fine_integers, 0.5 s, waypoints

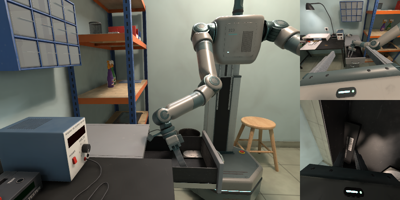R 672 -387 608, 37 40 -84, -92 0 -40, 35. L 666 72 1103, -3 -95 -32, -99 -1 12, 128. Camera 1278 -481 1076, -97 -8 -24, -8 100 -2
67159,-38652,60786,-18913,17334,21,3490,66577,7223,110265,14892,-13489,9381,12800

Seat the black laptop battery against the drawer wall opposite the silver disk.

65573,-38437,64851,-19745,16792,-279,3058,66589,7225,110261,14889,-13500,9391,12800
